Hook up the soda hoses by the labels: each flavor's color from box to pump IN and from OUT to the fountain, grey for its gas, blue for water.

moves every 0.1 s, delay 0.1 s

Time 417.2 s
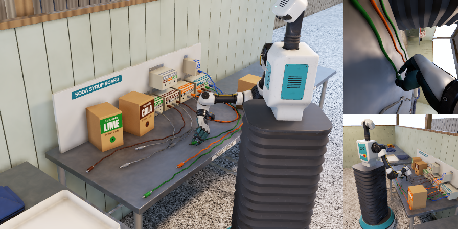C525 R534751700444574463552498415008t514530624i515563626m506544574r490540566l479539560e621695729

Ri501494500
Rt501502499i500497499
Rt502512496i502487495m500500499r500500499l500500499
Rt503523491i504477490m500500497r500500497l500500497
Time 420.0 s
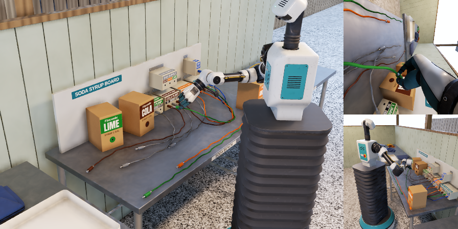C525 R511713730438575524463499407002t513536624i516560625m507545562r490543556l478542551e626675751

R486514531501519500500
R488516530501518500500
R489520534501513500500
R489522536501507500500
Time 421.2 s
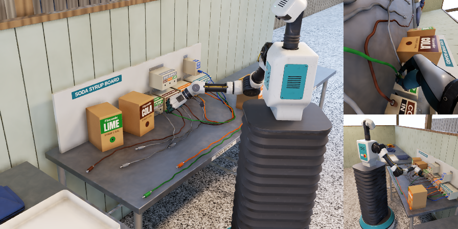C525 R496739768449575542436500423002t515535624i516559625m507545562r490543556l478542551e607686740

R496499503t503513496i501487495
R499498501
hold
hold
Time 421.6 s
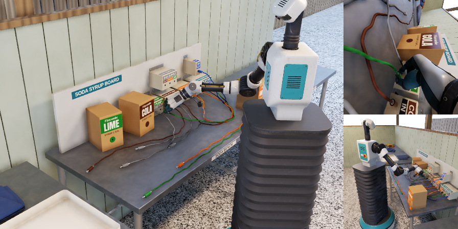C525 R494740770449575542436500423003t516534624i516559625m507545562r490543556l478542551e605686739

hold
hold
R501498498
hold
Rt501515495i502488496
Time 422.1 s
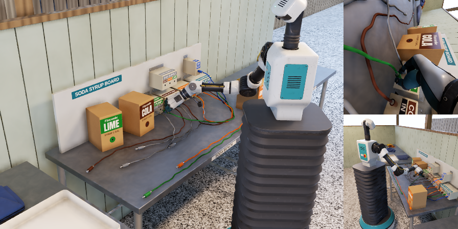C525 R494740770449575543436500423003t516534624i516559625m507545562r490543556l478542551e605686739

hold
hold
R497497501499499499500
R495497503499499498500
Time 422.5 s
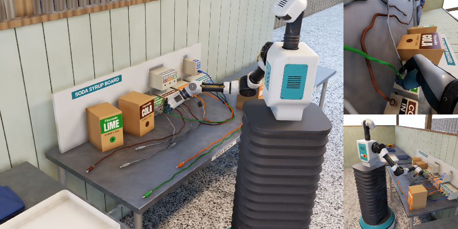C525 R494740770449575542437500423003t516534624i516559625m507545562r490543556l478542551e604685739

R494497503
R496498502
R498498501
R499498500
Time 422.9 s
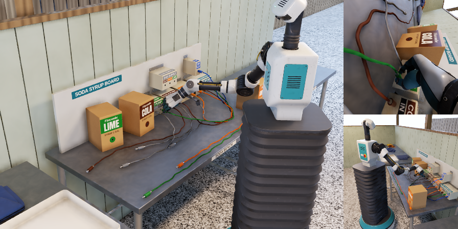C525 R492739771450576541437500422003t516534624i516559625m507545562r490543556l478542551e601685739

R498498500
R498498501t500515496i502487496
R498498501
R498498501t500516495i502486495
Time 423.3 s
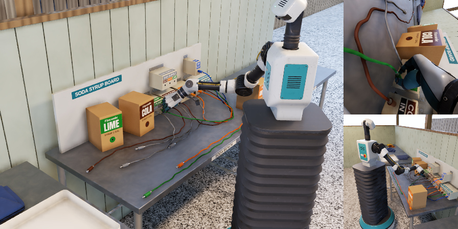C525 R491740772450576541437500422003t516534625i516559625m507545562r490543556l478542551e600684739

R498497501t501519493i503483493
Rt501522491i504480492
Rt501525490i504478491
Rt502527488i504475489
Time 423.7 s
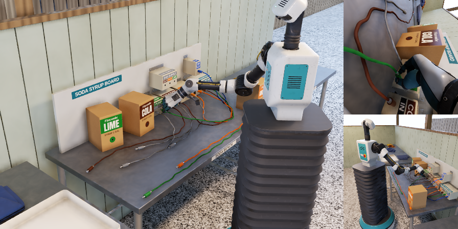C525 R491739772450576541437500422003t516534624i518559625m507545562r490543556l478542551e599684739

Rt502529487i502472487
R499498499i503472486
R501498498
R503498496
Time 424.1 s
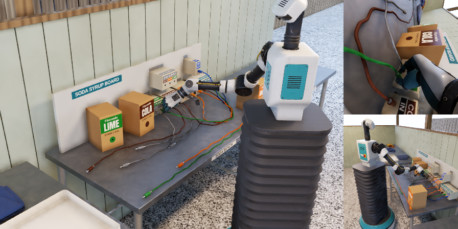C525 R491739772450576541437500422002t514535624i516560625m507545562r490543556l478542551e600684739

hold
Rt505521492i504478491
Rt504513496i502486495
Rt505513496
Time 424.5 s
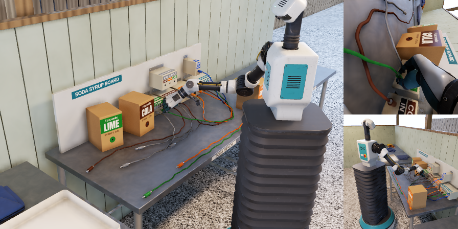C525 R492739771450576541437500422002t513535624i517560626m507545562r490543556l478542551e601685739

R501498499i501486495
R502499501
R502500502
R501500502
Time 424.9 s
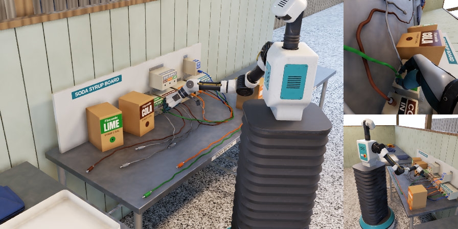C525 R492740772450576541437500422003t515534624i516560625m507545562r490543556l478542551e601684739

R499498502
R498498501
R497498500
hold
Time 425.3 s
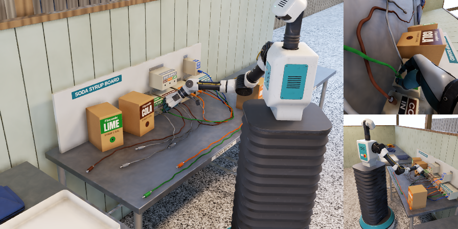C525 R492740773450576541437500422003t515534624i516560625m507545562r490543556l478542551e600684739

R500498500
R501498500500500500500t502517494i503484494
Rt501514495i502487496
R500498499t502519493i503483493
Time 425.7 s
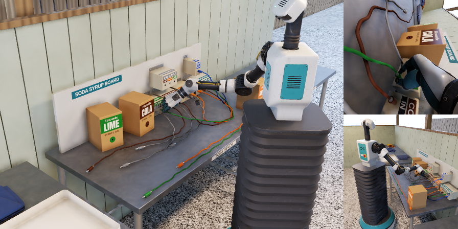C525 R491740773450576541437500422003t515534624i516560625m507545562r490543556l478542551e599684739

R499497499t502514495i502487495
R497497499500499500500t502516495i502485495
R496497499500498500500t502519493i503483494
R496496500500498500500t502522492i503480493
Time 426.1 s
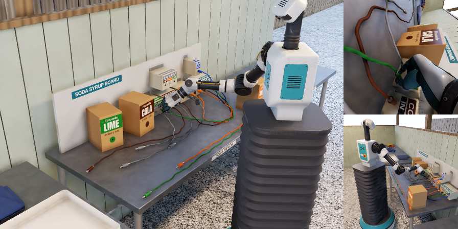C525 R491740773449576540438500421003t515534624i516559625m507545562r490543556l478542551e598684739

R496496501500498501500t502525490i504478490
R495497502500498501500t502527489i505475489
R494497503500498500500t501530487i505473487
R493496503500498500500
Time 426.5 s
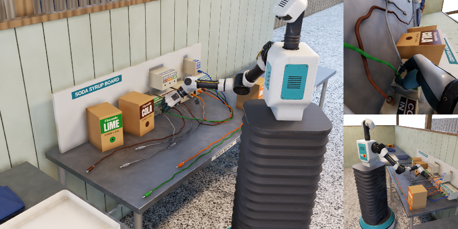C525 R490739774448576538440500420003t517534624i516558625m507545562r490543556l478542551e596683739

hold
hold
R497497501501500501500
hold
hold
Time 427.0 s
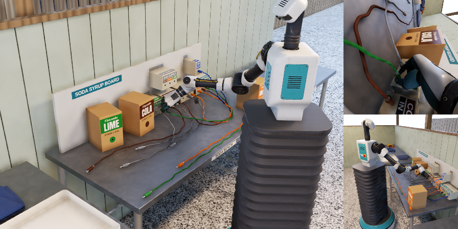C525 R490739774448576538441500419002t517534624i516559625m507545562r490543556l478542551e595682740

R499499499
R501500498
hold
hold
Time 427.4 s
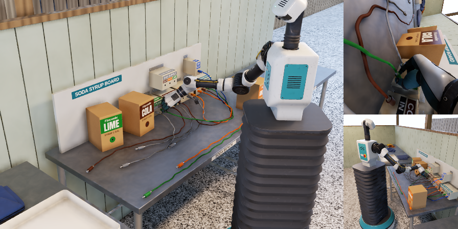C525 R490740774447576538441500419002t516534624i516559625m507545562r490543556l478542551e596682740

hold
R500498499
hold
Rt500530486i505473487
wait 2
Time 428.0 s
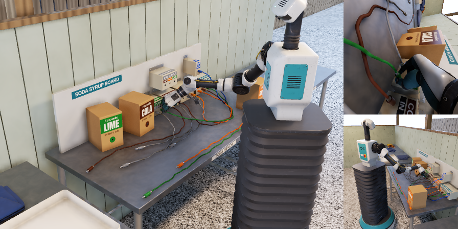C525 R490740774447576538441500419002t516535624i516559625m507545562r490543556l478542551e596682740

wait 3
Rt499521492i503480492
Rt500506498i501494498
Rt500499500i500501500
R500498499t500497500i500503500
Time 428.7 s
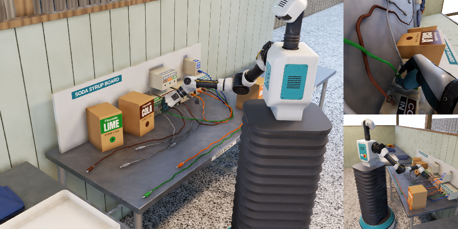C525 R490740774447576538441500419004t516533624i516560625m507545562r490543556l478542551e596682740

Rt500496500i500504500
hold
Ri500501500m500500501
Ri500501500m500500502r500499502l500499501
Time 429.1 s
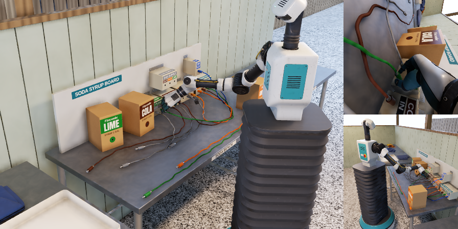C525 R490740774447576538441500419010t516530624i516564625m507545562r490543556l478542551e596682740

R502498497m500499507r500498506l501498505
R505499494500502500500m500499505r500498504l500498504
R508499491500504500500t499500500i499500500m500499507r500498507l501498504
R509499490500504500500m500501504l500499505
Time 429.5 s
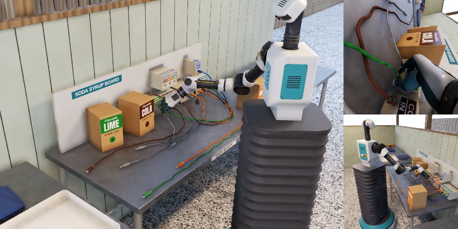C525 R491740772449576539439500421010t515529624i516564625m507544569r490541561l478539555e599684740

R509499490500504500500r500499505
Rm499500502r500500502
R502498497m499499503
hold
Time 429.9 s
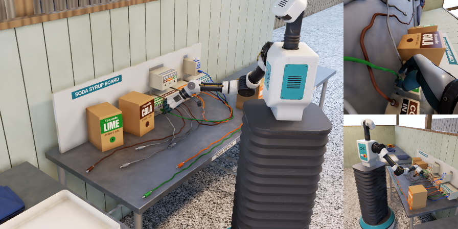C525 R494740770450576541436500423010t515529624i515564625m506544573r490540566l478539559e603685739

hold
Rt500505500i500495500
hold
Rt500505500i501494500
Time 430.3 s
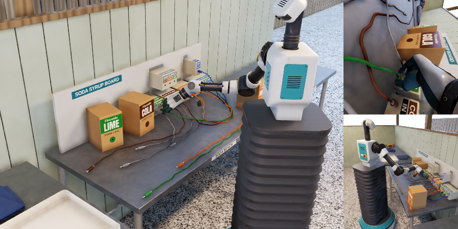C525 R494740770450576541436500423005t515532624i515561626m506543574r490540566l478539559e603685739

Rt500499500i501494500
Rt500499500i501494500
Ri500494500
Rt500502500i500496500
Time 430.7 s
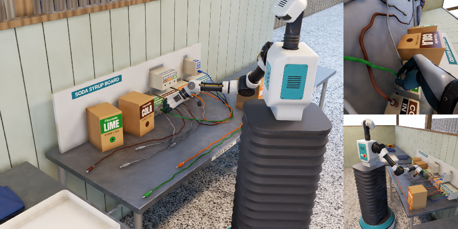C525 R494740770450576541436500423002t515532625i516555626m506544574r490540566l478539559e603685739

Rt501507499i501494498m500500499
Rt501513496i502489495m501500497r500500498l501501498
Rt502518494i503484493r500500497
Ri503485494m500500497l501501497
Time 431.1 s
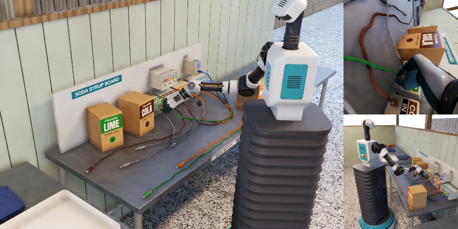C525 R494740770450576541436500423000t515535624i516553625m507544572r490540564l479540558e603685739

Rm500500497r500500497
Rt501516495m500500497r500500497l500500498
R501499499m500500497l500500498
Rm500500497r500500497l500500498
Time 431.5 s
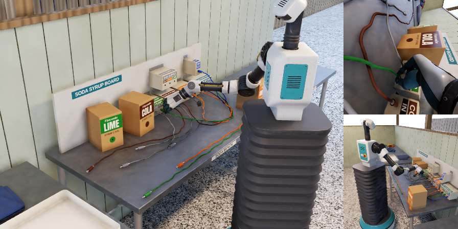C525 R494740770450576541436500423000t516535624i518553626m506544568r490540561l479540555e603685739

hold
Rm500500497r500501497l500501498
R501497498
R500495499
R499496500m500501498r499501499l500501498
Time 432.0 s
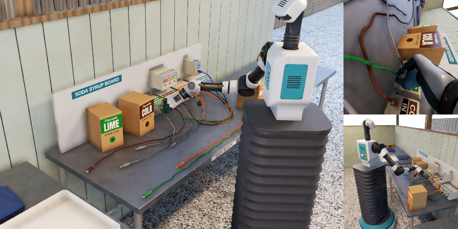C525 R494740770450576541436500423000t516535624i519553626m506544565r491541557l479541553e603685739

R498496501
R497496502
R496496502r500501499
R496497502
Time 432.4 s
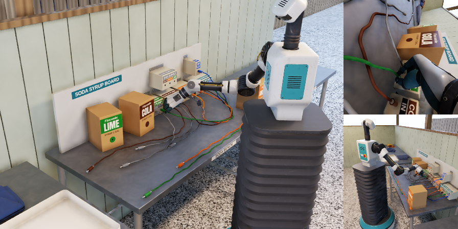C525 R493740771450577541436500423000t516535624i519553626m506545563r490542557l478542551e602685739

R496497502
hold
hold
R494496502
R492494502
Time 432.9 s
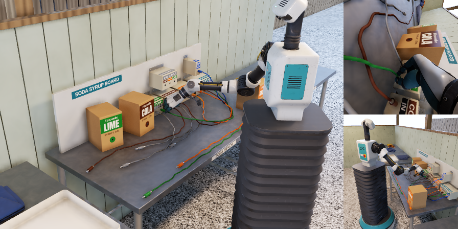C525 R493740771450577541436500423000t517535624i519553626m506545563r490542556l478542551e602685739

R491494503
R491495505
R491495506
R490495507
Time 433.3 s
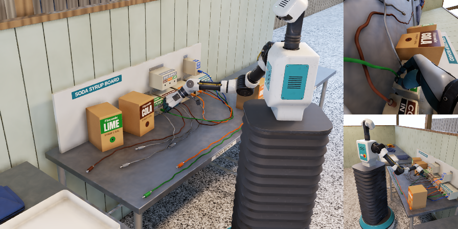C525 R492739771451577540436500423000t519535624i519553626m506545563r490542556l478542551e600685739

R489495508
R489495508
R490495508
hold
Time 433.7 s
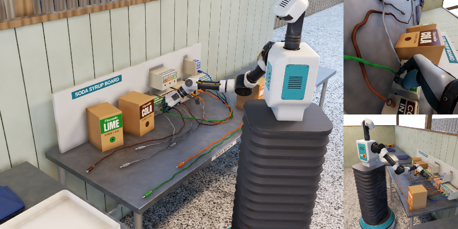C525 R491738771451577540436500423000t520535624i519553626m506545563r490542556l478542551e598684739

hold
hold
hold
R497497501t496515495r500501500
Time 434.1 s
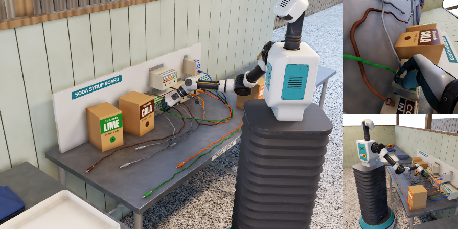C525 R491738772451577540437500423000t520535625i519553626m506545563r490542556l478542551e598684739

R501498497t496510497i500491496m500500503r500500502l500499501
R501499497t496500499i499502499m500500506r500499504l501498505
R501498498t496495500i498511500m500499510r500498508l501497506
R502493497t496494500i498512500m500499508r500499505l501498507
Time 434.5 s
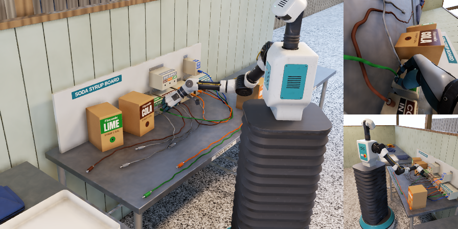C525 R491739771450577541436500423002t517533624i518556625m506544569r490541560l479540555e600685739

R503488496t497494500i497510500
R507483493t499497500i498504500m500500502r500500502
R511481491i499500500
R513479488497503500500t500501500r500500502
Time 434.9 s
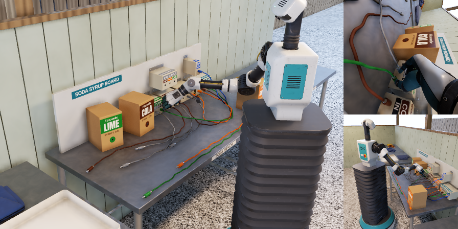C525 R494733769450576541436500423012t515528624i515565626m506544574r490541564l479539559e606683742

R514481486494507500500
R511486488491511500500r500499501
R506491491489513500500
R503493494488514500500
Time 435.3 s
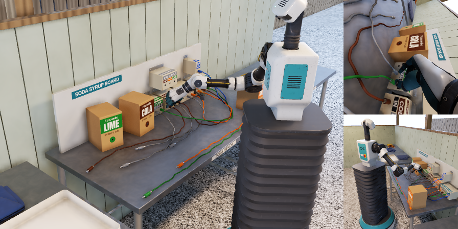C525 R498727765456581538426491433010t515529624i515565626m506543574r490540566l479539559e613682744

R503494494487514500500
R503494493487514500500
R503494493488514500500
R504495493488514499500
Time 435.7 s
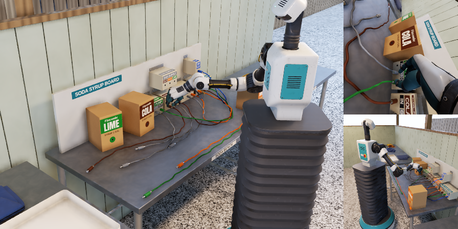C525 R500726762463588531414480453010t515529624i515565626m506543574r490540566l479539559e616683744

R504495493488514499500
R503495492488514500500
R503495492487515500500
R503496492487514500500
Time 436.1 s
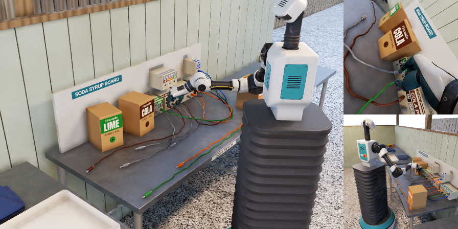C525 R502724759469593521406474476010t515529624i515565626m506543574r490540566l479539559e618684743

R503497493488514499500
R503496492488514499500
R502496492488514500500
R502497492488514500500
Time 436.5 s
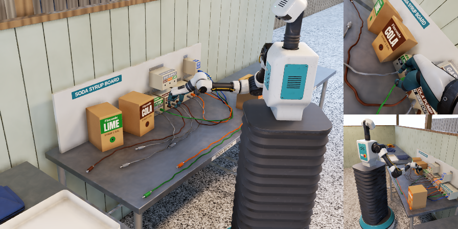C525 R503723756473596510404473501010t515529624i515565626m506543574r490540566l479539559e619686741

R502497492488514500500
R503497492487514500500
R503498493488514499500
R502499492488514499500
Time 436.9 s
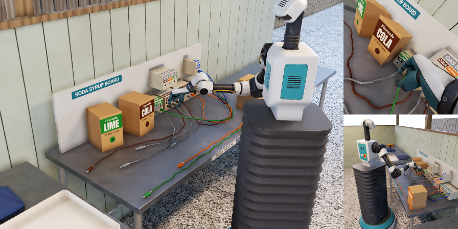C525 R504723753474597499406475523010t515529624i515565626m506543574r490540566l479539559e619687740

R502498491488514500500
R502498492488514500500
R502499492488514499500
R502499492487514499500
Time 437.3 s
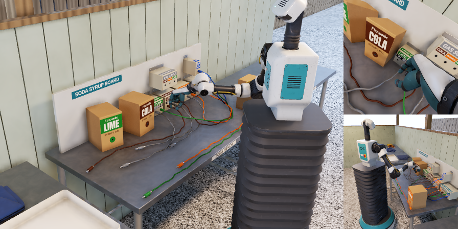C525 R505723749473595487413482546010t515529624i515565626m506543574r490540566l479539559e619689737

R502499492488514500500
R502499492488514500500
R502500491488514499500
R502499491488514499500
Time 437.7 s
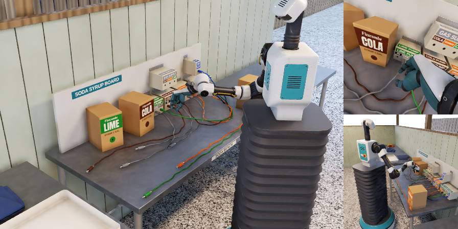C525 R505723746469592475425493566010t515529624i515565626m506543574r490540566l479539559e619691734

R502499492488513500500
R501499495493508500500
hold
hold
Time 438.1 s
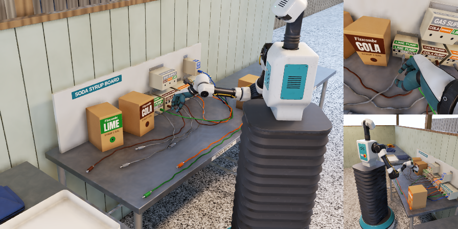C525 R506723743465588468436502577010t515529624i515565626m506543574r490540566l479539559e619693732

R500499499500500500500
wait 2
B502504500
B506512500
B510521500
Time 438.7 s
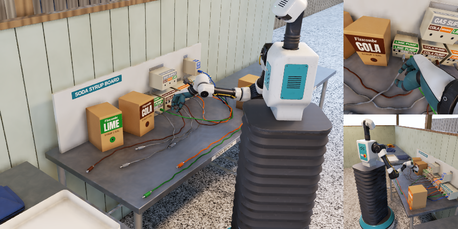C525 R506723742465588468436503577010t515529624i515565626m506543574r490540566l479539559e618693731

B513529500
B517537500
B520544500
B523550500
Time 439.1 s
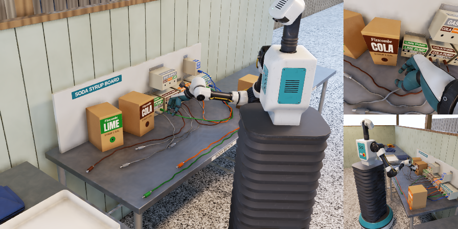C525 R498723725465588468436502577010t515529624i515565626m506543574r490540566l479539559e610693714

B525554500
B526557500
B528561500
B528562500
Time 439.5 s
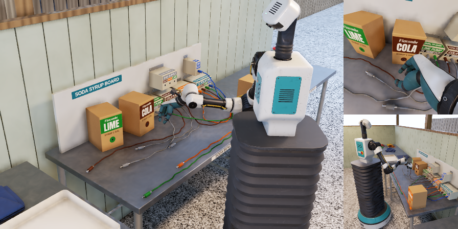C525 R485723701465588468436502577010t515529624i515565626m506543574r490540566l479539559e598693690

B529563500
B529562500
B528560500
B526557500
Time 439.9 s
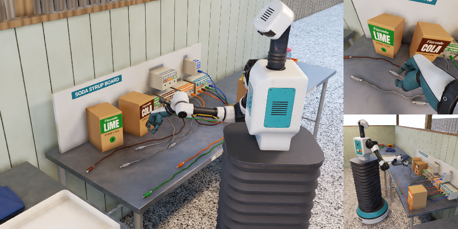C525 R474723677465588468436502577010t515529624i515565626m506543574r490540566l479539559e588693670

B524552500
B521546500
B519541500
B515534500
